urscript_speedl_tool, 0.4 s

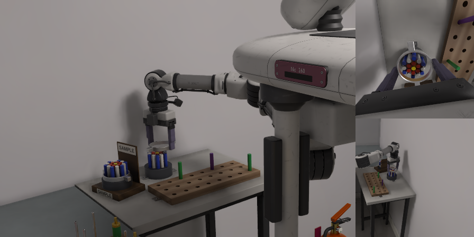R -86 468 1558, 1 100 -1, 76 -1 -65, 86. Camera 576, -1 24 97, 100 6 0

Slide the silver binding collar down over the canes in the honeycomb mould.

speedl(in_tool([-0.032, -0.014, 0.013, 0.01, -0.01, 0.43]), a=5)
rq_move(77)
